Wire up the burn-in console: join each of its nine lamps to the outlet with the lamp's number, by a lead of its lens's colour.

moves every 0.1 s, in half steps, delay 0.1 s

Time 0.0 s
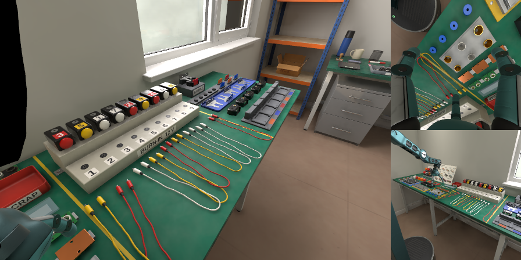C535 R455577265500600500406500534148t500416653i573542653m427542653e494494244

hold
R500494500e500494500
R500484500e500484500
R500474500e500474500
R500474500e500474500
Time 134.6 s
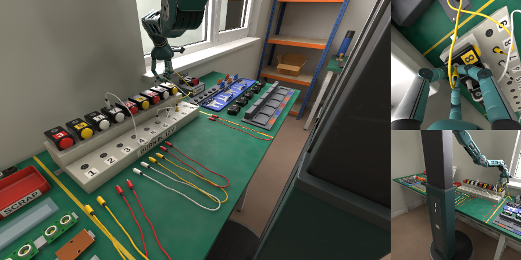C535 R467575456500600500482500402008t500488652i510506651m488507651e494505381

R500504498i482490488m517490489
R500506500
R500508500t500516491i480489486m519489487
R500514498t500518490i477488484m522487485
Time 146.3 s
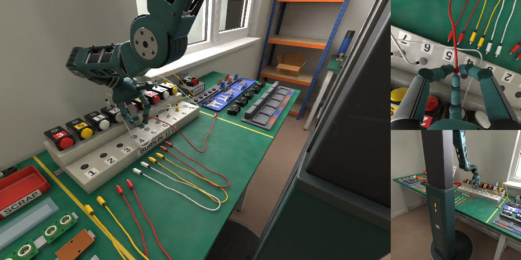C535 R452590379528596492431515429012t500486653i512507652m487508652e481515346

R497516493t500504498i495497497m504498498
Ri495497498m503498499
hold
R502500502
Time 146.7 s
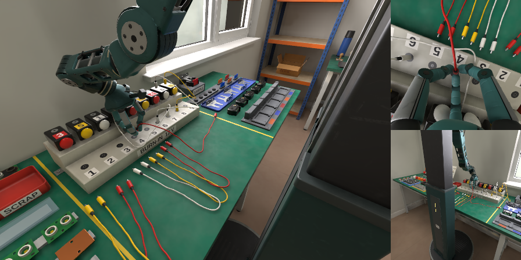C535 R451592377528596492431514429012t500486653i512507652m487508652e479515346

hold
hold
R498506502
R495512503500502502500
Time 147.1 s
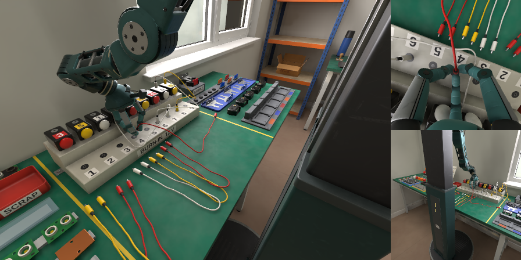C535 R451593377528596492431514429012t500486653i512507653m487508652e479515347

R495512503
R496508501
R493504503502500502500
R491502503501500504500
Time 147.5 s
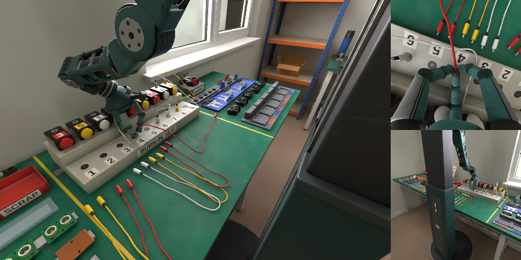C535 R450594377527596492430513430011t500486652i512507653m488507652e478514347

R491502503503500509500t500505498i494496497m503498498
R491502504504500513500
R491500504505500517500
R493498503506500521500
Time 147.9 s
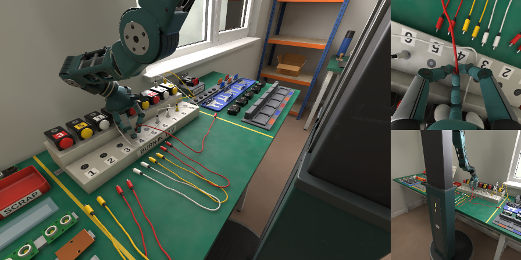C535 R449595378520598494429510430009t500486652i512507653m490506651e483517345

R496498501509500528500
R500500500509500530500
R502500500505500519500
R502500500503500509500t500504499i495497498m501500500
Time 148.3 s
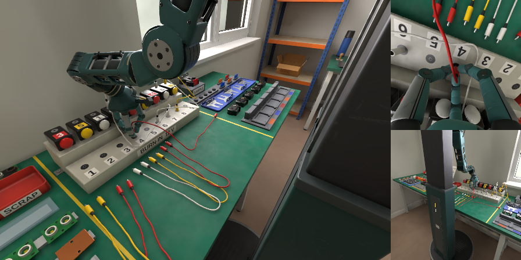C535 R448595378502600499429501430009t500487652i511507652m490506651e494522341

hold
hold
Rt500504498
hold
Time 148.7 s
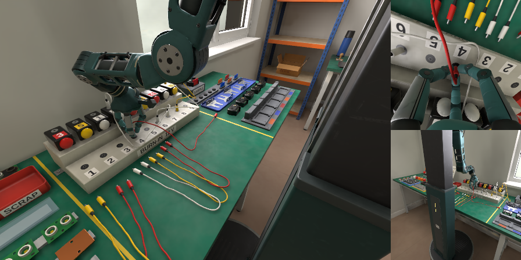C535 R448595378500600500429500430009t500487653i511506653m489506651e495522341

hold
Rt500508497i490494495m506496497
R498502502t500513493i483490490m513493492
Rt500517491i479488486m517490489
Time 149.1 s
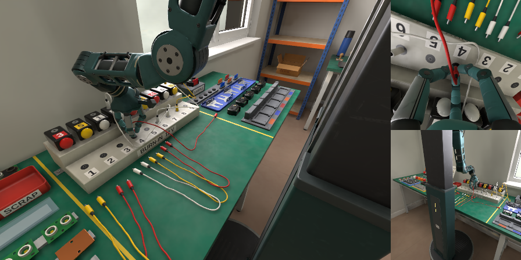C535 R448595378500600500429500430008t500487653i511506653m490506651e495522341

R498502502m516491490
R498504502t500518490i478487485m518490488
R498508502t500519489i476486483m519489486
R500514500t500521488i474485481m521488485
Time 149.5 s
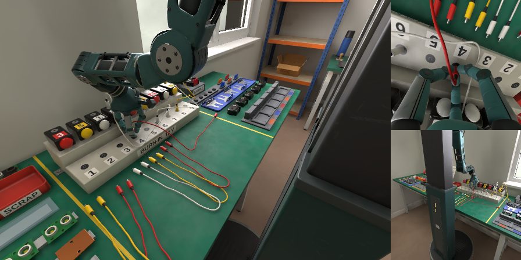C535 R448595378500600500429500430006t500488652i510506652m491505650e494522341

R500520500
R498524500m521488485
R498526500
R498520500
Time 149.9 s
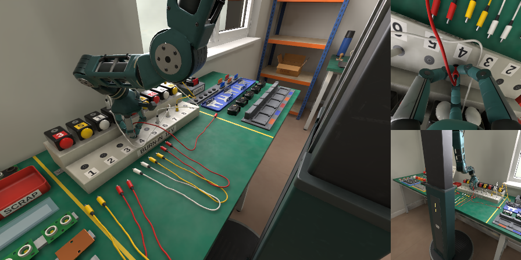C535 R448597378500600500429500430006t500488652i510506652m491505650e493522342

Rt500522487i474485480m521488484
Rm522487484
Ri473484479m523487483
R500516500t500523486
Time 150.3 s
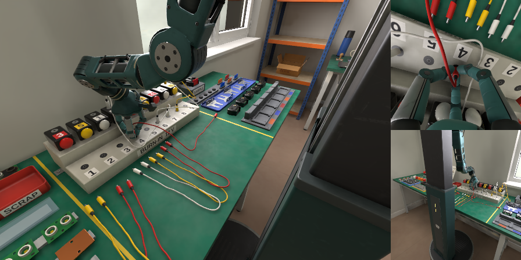C535 R448597378499600501428500430005t500488652i510506651m491505650e493522341

R500508500
R500498500
R500496500
hold
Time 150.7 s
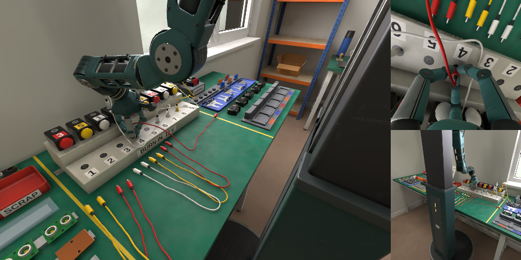C535 R448597378500600500429500430006t500488652i510506652m491505650e494522341

Rt500521488i475485482m521488485
Rt500523486i472484479m523486482
hold
Rt500517490i479488485m518490488
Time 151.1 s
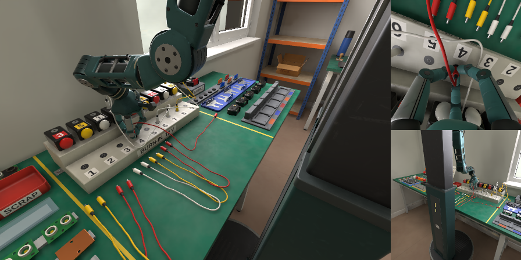C535 R448597378500600500429500430006t500488652i510506652m491505650e494522341

R498500500t500505497i493496495m505497497
Rt500492500i507504500m492505502
Rt500489500i511506500m488507502
Rt500488500i511506501m487508502
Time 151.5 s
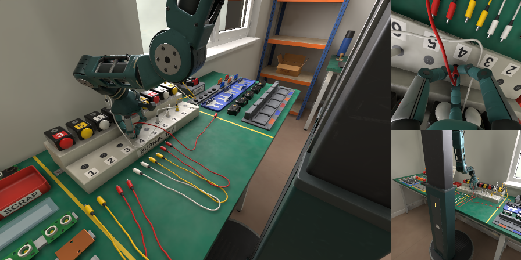C535 R448597378500600500429500430012t500484652i513507651m489506651e494522341

Rt500494500i506504501m487508502
Rt500499501i502501501m487507503
R493494503t500501500i499500500m487507503
R491456504t500501500m487507503
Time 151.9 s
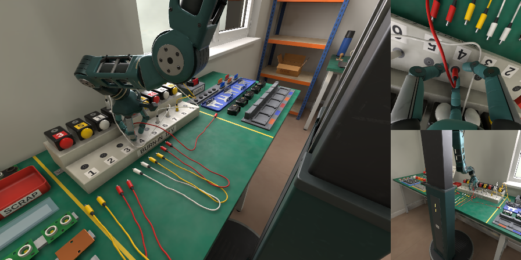C535 R449597378500600500429500430028t500476653i521512653m484509651e495523341

R495418503t500503500i497498500m495503503
R524408500500494502500t500505500i496497500m501499501
R562426495500490502500t500505500i496498500
R591448494500488500500i497498500m506496499
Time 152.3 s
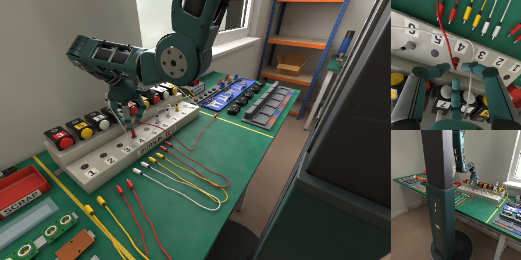C535 R451582378498600500431499428027t500480652i518510653m479512653e503525338

R607466495498490498500t500502499i497498498m504497498
R612480500498488498500t500509496i488493494m512493494
R607488513498486500500t500501500i499499500m501499500
R595500538500486500500t500504498i494497497m506496497
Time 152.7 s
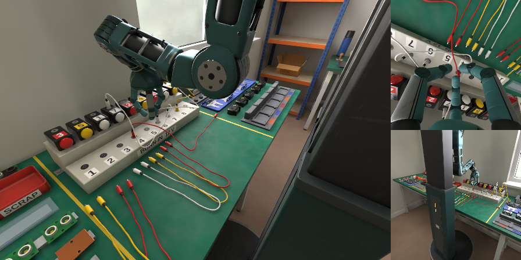C535 R472575378498600500437498423010t500487650i510506649m488507650e520527331

R584512562500486500500t500495502i506503503m497502503
R575518577502486500500
R573520580502486500500t500496502
R573520580502486500500
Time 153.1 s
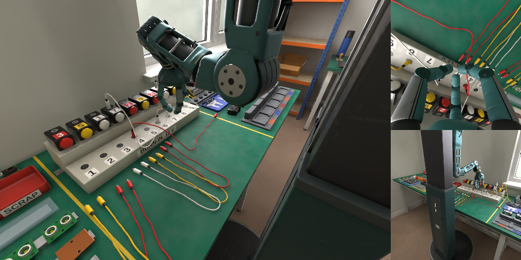C535 R487577388497600499444497417015t500483652i513508651m486508652e524527327

R572520582502486500500
R572518582502486500500
R572518582502486500500
R574520583502486500500
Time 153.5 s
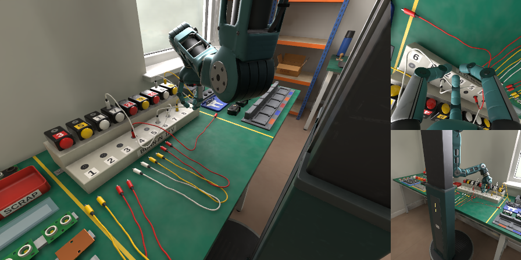C535 R504581407496600499454497411018t500482652i515509652m485509652e520527331

R572522582502486502500
R567534581502486502500
R557548577502488500500
R541570566502492500500
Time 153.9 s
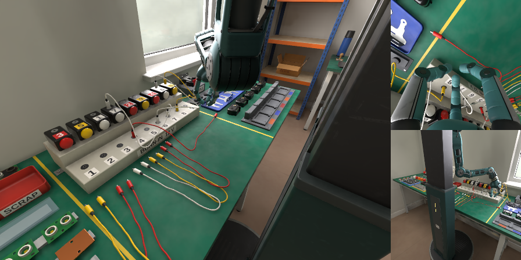C535 R517586421495600498462496408018t500482652i515509652m485509652e520527340

R525580553502496500500
R513558531
hold
hold
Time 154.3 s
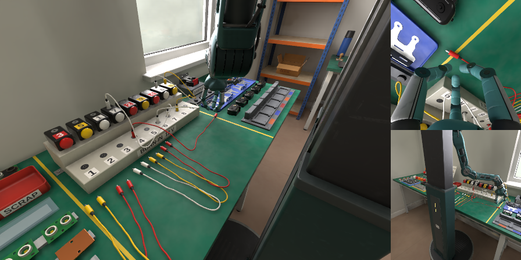C535 R523600432494600499465497406018t500482652i515509652m485509652e521524353

hold
hold
hold
R504510501509500494500
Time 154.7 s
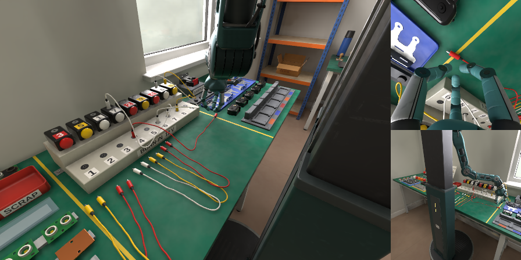C535 R523600432495600499465497406018t500482652i515509652m485509652e521524352

R509516497521500487500
R511520494525502486500
R513518494527502487500
R513518496527502487500
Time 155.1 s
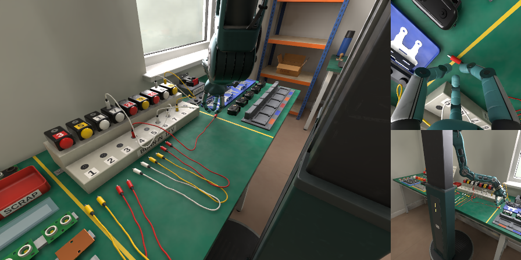C535 R525603432502599512465512407018t500482652i515509652m485509652e520526346

R511520496523500486500
R504518499516500491500
R502516500
R501514504
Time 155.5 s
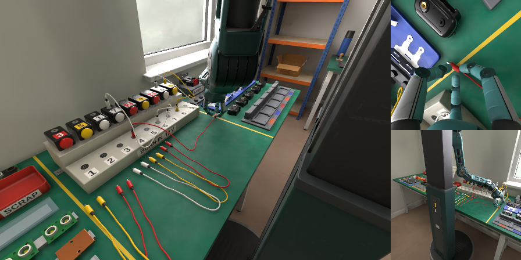C535 R527606432510596526466528410018t500482652i515509652m485509652e520526342

R503510507
R503506507
R505504507t500502500i498499500m502499500
R505502507t500504500i496498500m504497500
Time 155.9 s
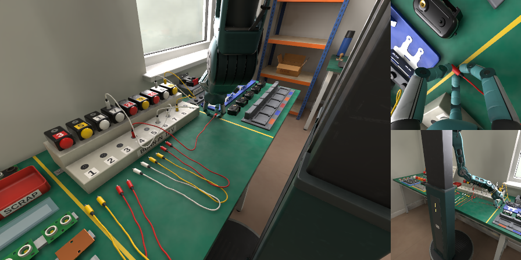C535 R527608433510596526466528410018t500483652i515509652m485509653e520526345

R503502505500500498500t500499500
R502504502505500497500i498499500m501500500
R502504502507500497500t500502499i496498497m504498497
R502500502506500499500t500504499i496498498
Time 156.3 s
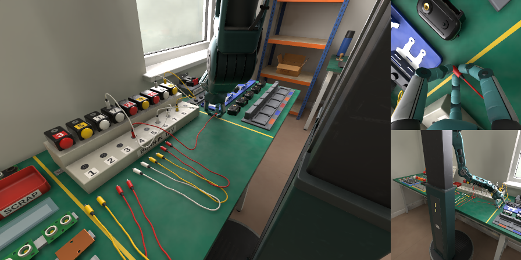C535 R528608434511595528466530411014t500483652i513508653m487507653e520526345

R502498502500502500500i497498498
R504494503489502504500
R503490507478500508500
R503490509472500509500
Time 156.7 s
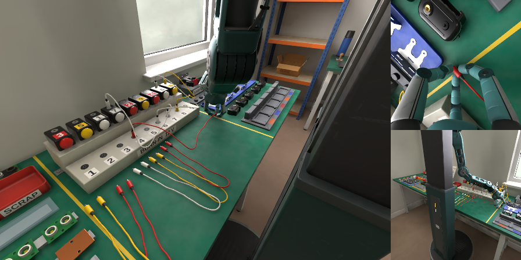C535 R528607434510596525465527410012t500486651i513507652m488507652e520526347

R501490508472500511500t500501500i497498498
R501492506472500511500i497498498
R503490505472498511500
Ri497498499
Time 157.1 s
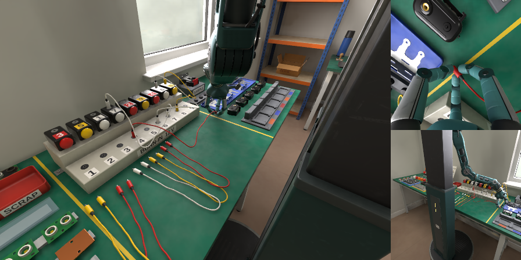C535 R529606436502600506464506407012t500486652i513507652m488507652e521523356

R500498500493500503500i497498499
R498500498m503498499
Ri496497498m503498499
R498492498t500502499i496497498m504497498
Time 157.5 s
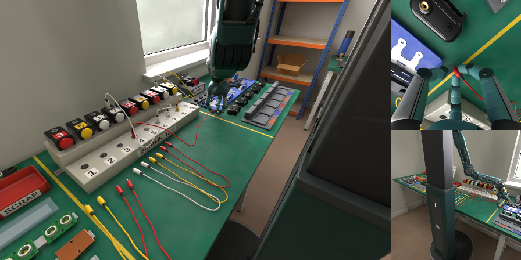C535 R529605436500600500464500407012t500486652i513507652m488507652e521523358

R495462485498500502500i495497498m505497498
R487426471494500501500
R475412459493500503500
R460414450493500503500
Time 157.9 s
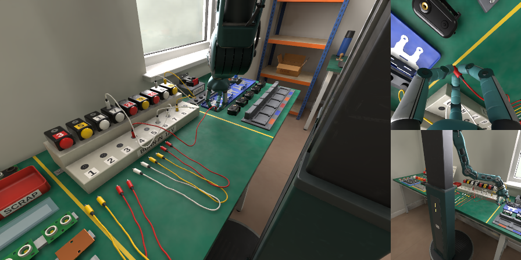C535 R527598433500600498464498407011t500486651i513507652m488507652e521524353

R447426446491500503500i495497497
R437434444491500503500
R433440443491500503500
R430442447491500503500
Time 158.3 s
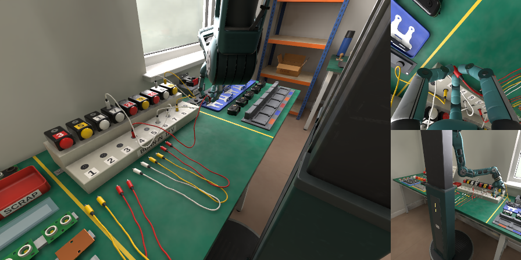C535 R517582422498600494464494407011t500487651i512507652m488507652e519526344

R421448463491500503500
R411454484491500503500
R403460507491500503500
R400468523491500503500
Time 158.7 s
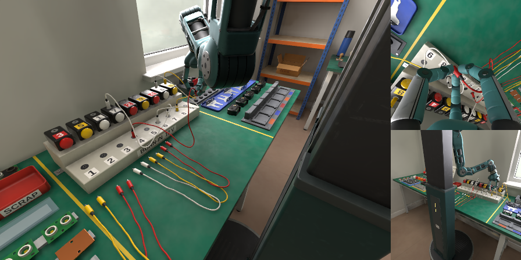C535 R499570414497599489465488407011t500487651i512507652m488507652e515526345

R399472530491500504500
R399472530493500505500
R401478529493500503500
R401488529493500503500
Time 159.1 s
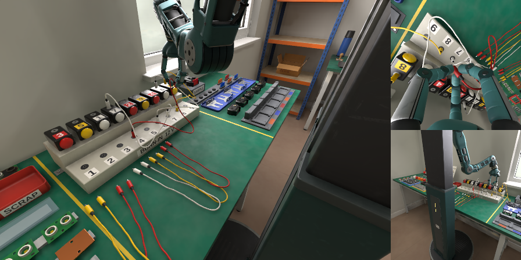C535 R479564420495598483465482408011t500487651i512507652m488507652e505521359

R403508531
R403526533496500501500
R404536533496500501500
R411536533497500504500
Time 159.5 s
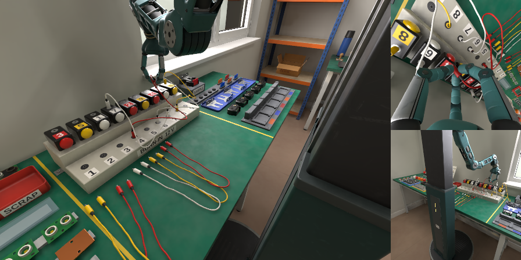C535 R461566425494598480465479409011t500487651i512507652m488507652e495515367

R445534521
R478526508
R500516500
hold
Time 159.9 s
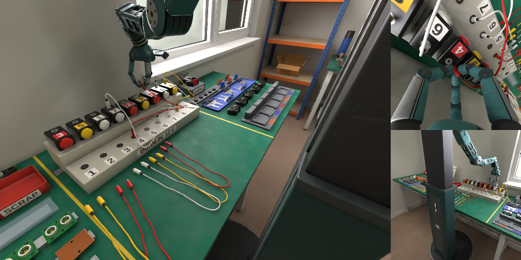C535 R448573430493597478466477409011t500487651i512507652m488507652e487507374

hold
hold
hold
hold
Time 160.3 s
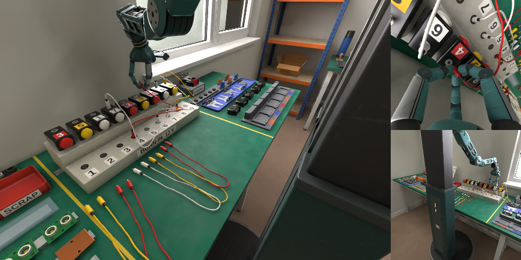C535 R449573429493597479466477409011t500487651i512507652m488507652e487507374

R502504502502500500500
R502508502504500501500
R502510502504500501500
R501508504m505497497
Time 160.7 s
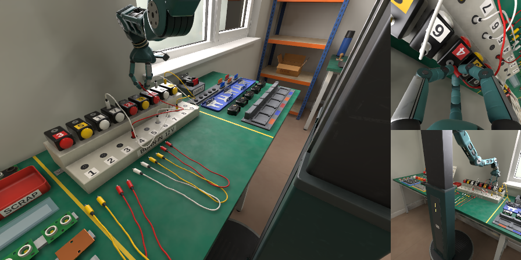C535 R449574430493598480466479408011t500487651i512507652m488507652e488508373

R503504507502500498500
R503500509504500499500
R503498507507500497500
R503500507509500496500
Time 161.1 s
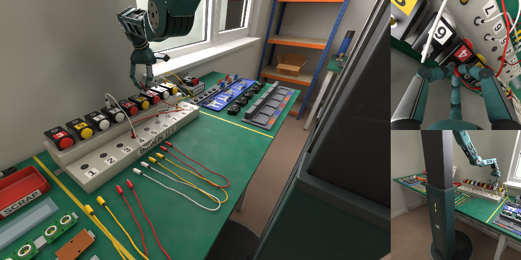C535 R449575431493598482466480408011t500487651i512507652m488507652e487508373

R503500505513500494500
R501500504515500495500
R502500502519500493500
R502500500520500491500
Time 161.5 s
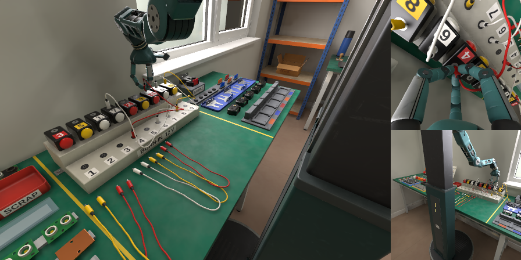C535 R450574432497600491465491407010t500488651i512507652m488507651e488510369

R500502500513500494500
hold
R500502500502500500500
hold
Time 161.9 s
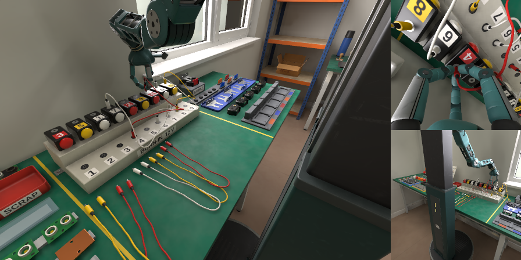C535 R450574432500600500465500406009t500488651i512507651m489507651e488511367

hold
R500502502t500503499i493496497m507496497
Rt500509495i485491491m516491491
Rt500516490i476486483m524486483
